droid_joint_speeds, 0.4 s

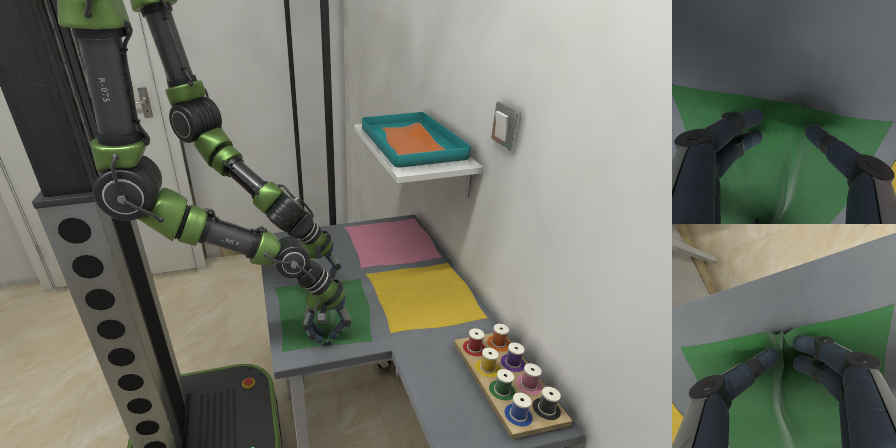R joints 3 -12 74 -14 -23 -160, 388 -248 16, -1 0 -100, -98 20 1, 14, tips 0 -14 142, 12 18 145, -12 16 145. L joints -47 7 55 -45 -41 -104, 402 -48 25, 0 0 -100, 100 -1 0, 43, tips 0 31 145, 12 -30 147, -12 -29 147. Torso joints 845. Base. Camera 263 -1042 777, 17 85 -50, 98 -21 -3

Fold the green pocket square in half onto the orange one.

[0.00, 0.00, 0.00, 0.00, 0.00, 0.00, 0.96, 0.000, 0.007, 0.000, 0.000, -0.005, 0.001, 0.000, -0.006, 0.000, 0.00, 0.00, 0.00, 0.01, 0.00, -0.01, 0.57, 0.000, 0.007, 0.000, 0.000, -0.005, 0.000, 0.000, -0.006, 0.000, 0.000, 0.000, 0.000, 0.000]
